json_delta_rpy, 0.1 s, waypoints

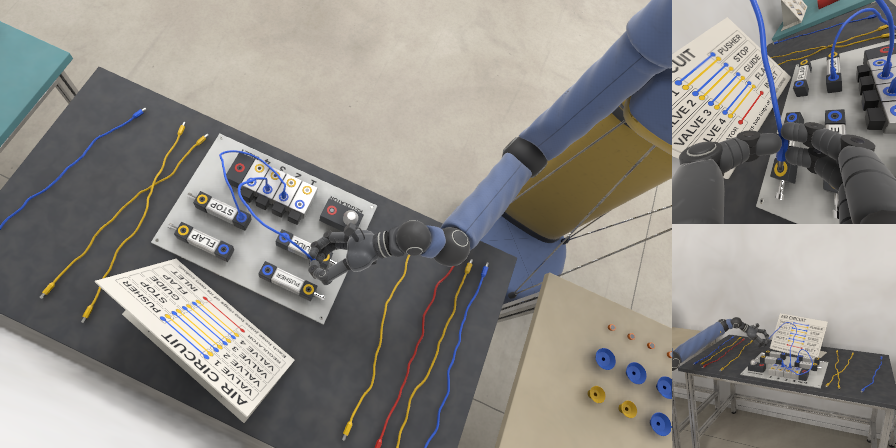R 795 -595 151, 54 -64 -55, -84 -33 -44, 1, tips 0 -14 157, 15 5 160, -15 13 160. Base. Camera 1056 -482 1251, -32 -10 -94, -56 82 10

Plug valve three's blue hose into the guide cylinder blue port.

{"arm": {"position": {"x": -18.5, "y": -32.7, "z": 0.9}, "rotation": {"roll": -16.4, "pitch": 1.3, "yaw": -7.5}, "grip": 0.00, "thumb": {"thumb_x": 0.0, "thumb_y": 15.8, "thumb_z": -10.1}, "index": {"index_x": 0.0, "index_y": -14.7, "index_z": -9.7}, "middle": {"middle_x": 0.0, "middle_y": -14.0, "middle_z": -7.8}}, "base": {"forward": 0.0, "left": 0.6, "turn_left": 0.0}}
